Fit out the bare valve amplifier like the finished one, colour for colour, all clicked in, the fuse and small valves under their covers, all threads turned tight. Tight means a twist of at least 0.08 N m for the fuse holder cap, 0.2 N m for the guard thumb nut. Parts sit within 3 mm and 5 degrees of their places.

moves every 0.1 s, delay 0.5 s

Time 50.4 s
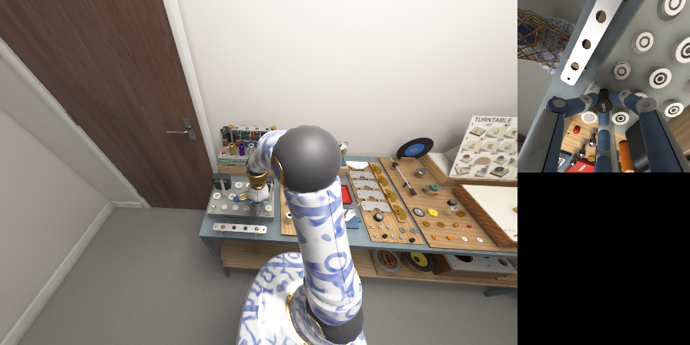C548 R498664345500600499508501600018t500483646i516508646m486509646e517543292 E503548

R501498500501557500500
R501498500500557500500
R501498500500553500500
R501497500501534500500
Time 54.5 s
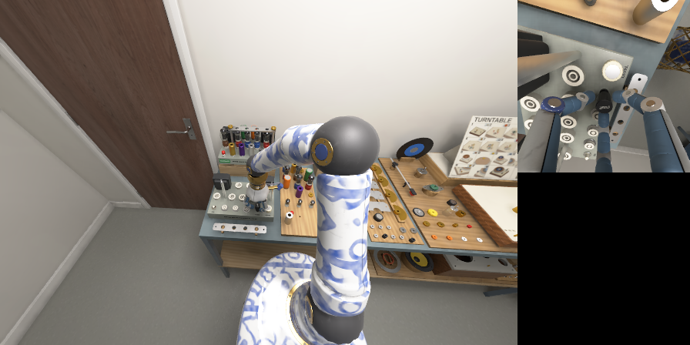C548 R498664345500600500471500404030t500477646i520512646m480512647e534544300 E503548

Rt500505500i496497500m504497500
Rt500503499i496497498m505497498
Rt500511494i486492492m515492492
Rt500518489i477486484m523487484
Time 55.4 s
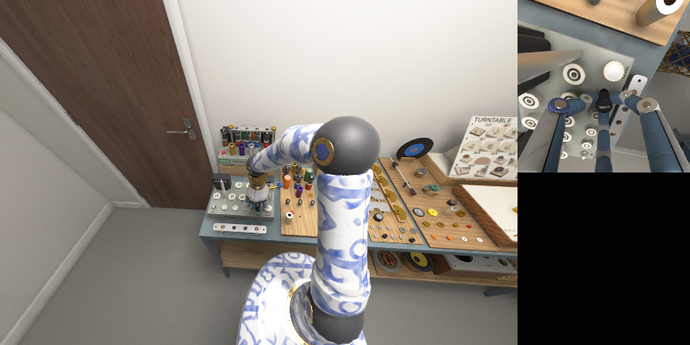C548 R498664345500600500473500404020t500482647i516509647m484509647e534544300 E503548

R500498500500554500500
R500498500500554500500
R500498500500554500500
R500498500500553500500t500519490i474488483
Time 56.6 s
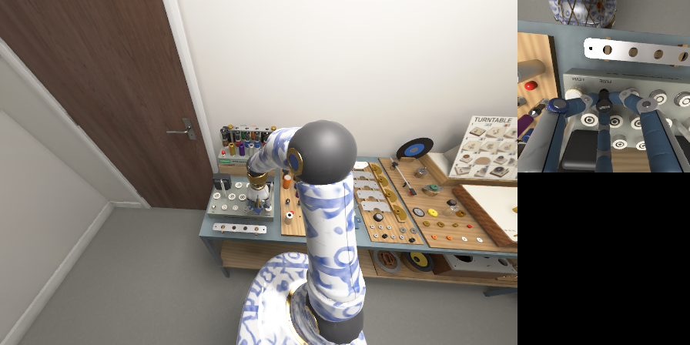C548 R498665345500600500416500554018t500483646i516508646m486509646e523543295 E503548

R500498501501554500500
R500498501501554500500
R500498501500554500500m523485484
R500497501500550500500
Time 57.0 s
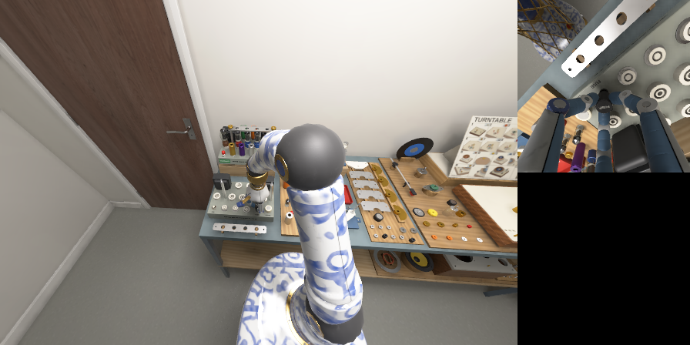C548 R498665345500600499489501599018t500483646i516508646m486509646e516544292 E503548

R500497501501532500500
R500498501501512500500
hold
R501497501i474489484m522483484
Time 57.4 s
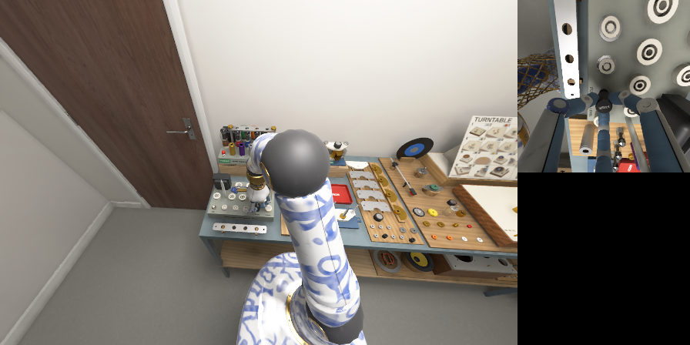C548 R498665345500600500555500584018t500483646i515508646m485509646e513544290 E503548

R501497501500501500500
R501497501500512500500
R500497501500524500500
R500497501501530500500
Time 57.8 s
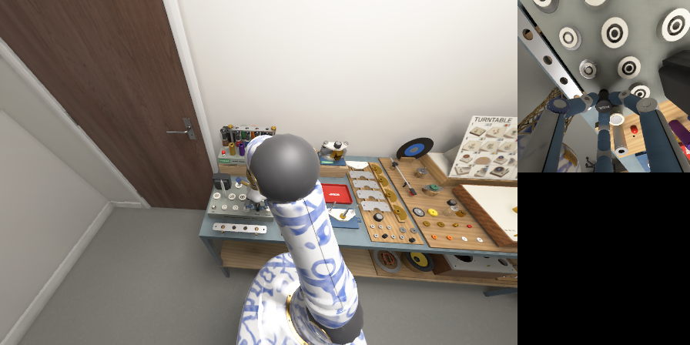C548 R498665345500600500587500549018t500483646i516508646m486509646e510545289 E503548

R500497501501529500500
R501497501500519500500i473491484
R501498501i472493483m520480483
hold
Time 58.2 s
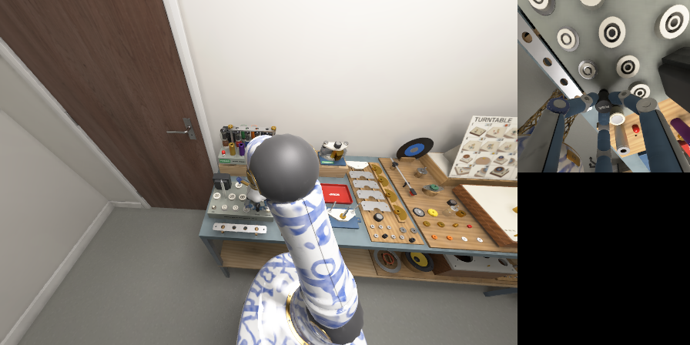C548 R498665345500600500590500543018t500483646i516508646m486509646e509545289 E503548

Ri471494483m519478484
R501497501501503500500
R501497501501517500500t501519489i471495483m518477483
R501498501500530500500
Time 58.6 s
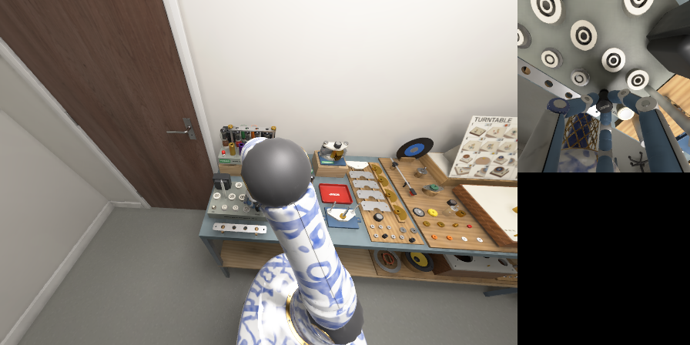C548 R498665345500600500600500506018t500483646i517505646m488512646e507546287 E503548

R501498501500525500500t501520489i470497483m518475483
Ri472500485m517473483
Rt501519489i472502485m516471482
hold
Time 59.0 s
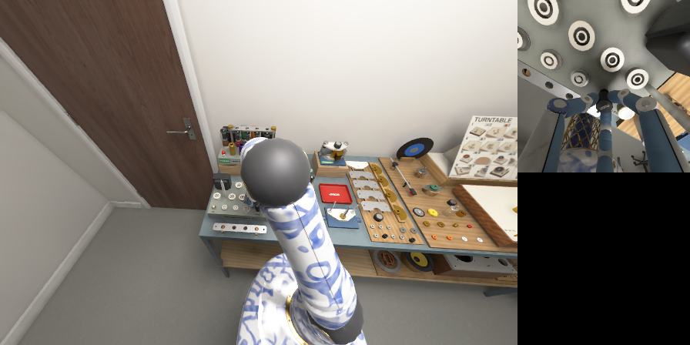C548 R498665345500600500600500505018t500483646i517505646m487511646e507545287 E503548

Rt501515493i478499489m515477487
Rt500505498i493500497m505493497
Rt500499500i501500500m499500500
Rt500499500i501501500m499500500
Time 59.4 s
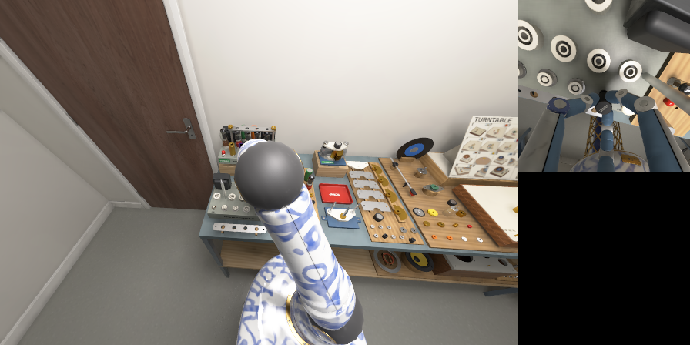C548 R498665346500600500597500476017t500484645i515503645m488514646e505546286 E503548

Rt500498500i501502500m498500500
Ri501502500m498500500
Rt500498499i502503499m497501499
Rt500498499
Ri501501500m498501500
Ri501503501m498498501
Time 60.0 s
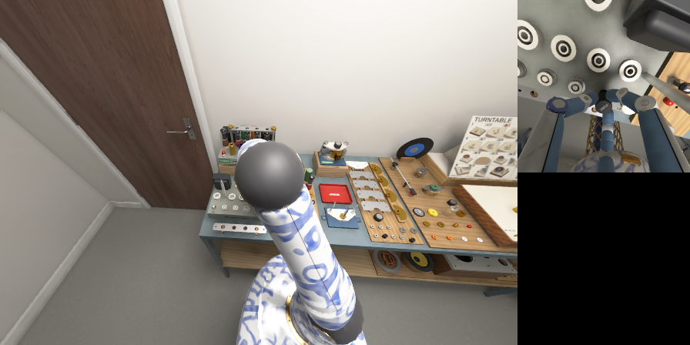C548 R498664346500600500597500476022t500482646i518503645m487516646e505546286 E503548

Rt500499501i501504502m497497501
Rt500498501i500505501m497496501
hold
Ri500503500m498498500
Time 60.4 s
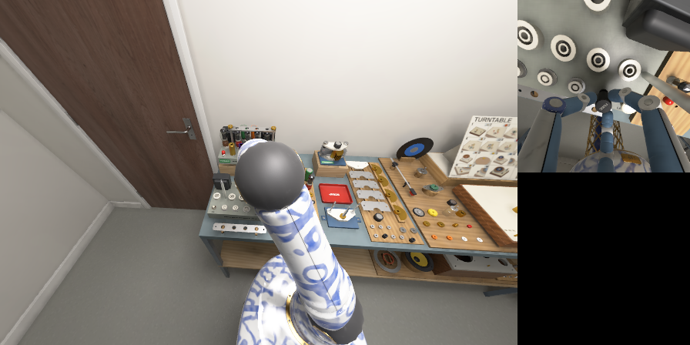C548 R498664345500600500597500475027t500479645i520505645m484516645e505546286 E503548

hold
R500497500
R500488500
R500478499
R501468499
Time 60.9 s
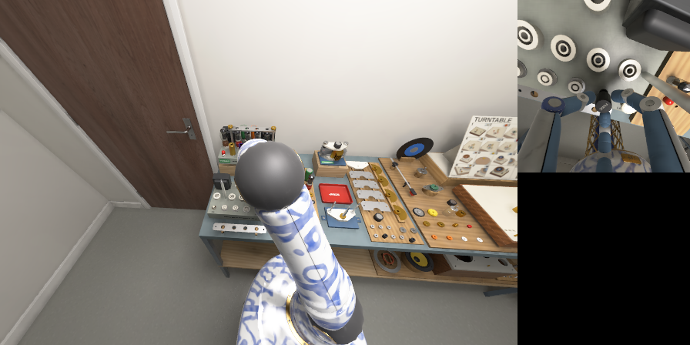C548 R498664345500600500597500475030t500477646i520510646m481513647e505546286 E503548

R502463499t500501500i499499500m501499500
R505469497499494499500t500503499i496498499m504498498
R508480496499488499500t500501500i499499500m501499500
R508490495500484500500t500503499i496498498m504498498
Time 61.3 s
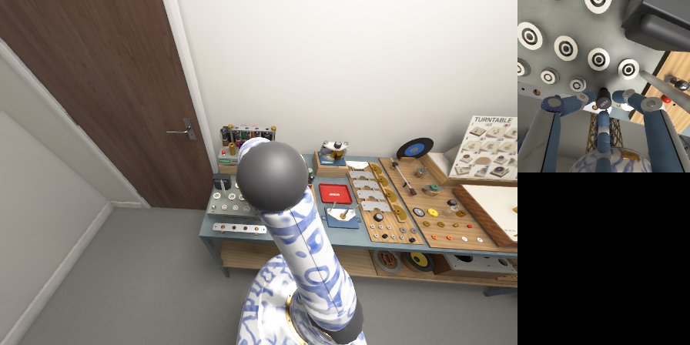C548 R498661345500600500597500475030t500477646i520512646m480512646e505545285 E503548

R508495495500482500500t500499501i501501501m499501501
R508497495500481500500
R509498495499481500500
R510499494499481500500
